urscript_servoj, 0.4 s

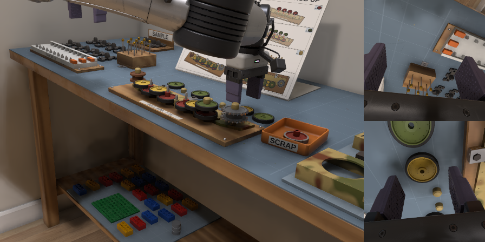R joints 60 67 -67 92 79 -85 -55, 505 -468 45, 0 0 -100, -98 20 0, 61. L joints 88 21 -84 108 90 -96 87, 449 17 181, 0 0 -100, 0 100 0, 94. Torso joints 353. Base. Camera -296 -889 323, 74 56 -37, 61 -79 4
servoj([1.0407, 1.1665, -1.1762, 1.6006, 1.3729, -1.4807, -0.9626]) # right
rq_move(90) # right
servoj([1.5360, 0.3663, -1.4660, 1.8881, 1.5687, -1.6693, 1.5206]) # left
rq_move(0) # left
set_torso([0.353])
set_base([0.000, 0.000, 0.0000])

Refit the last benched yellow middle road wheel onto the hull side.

servoj([1.0353, 1.1603, -1.1786, 1.5821, 1.3632, -1.4685, -0.9740]) # right
